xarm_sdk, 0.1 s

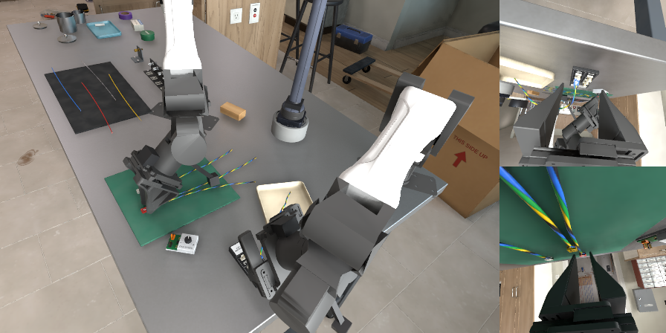R 396 -200 17, 59 -43 -69, 58 82 -2, 24. L 454 70 41, -35 -60 -71, 85 -53 3, 64. Camera 736 92 533, -71 -19 -68, -33 94 9
right.set_servo_cartesian([396.5, -200.3, 17.2, -178.7, 46.6, 145.8])
right.set_gripper_position(272)
left.set_servo_cartesian([454.1, 70.4, 41.4, 177.7, 44.4, 56.4])
left.set_gripper_position(722)

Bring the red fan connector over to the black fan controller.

right.set_servo_cartesian([397.1, -199.8, 17.2, -179.2, 46.7, 145.5])
right.set_gripper_position(171)
left.set_servo_cartesian([454.2, 70.3, 41.5, 177.8, 44.4, 56.3])
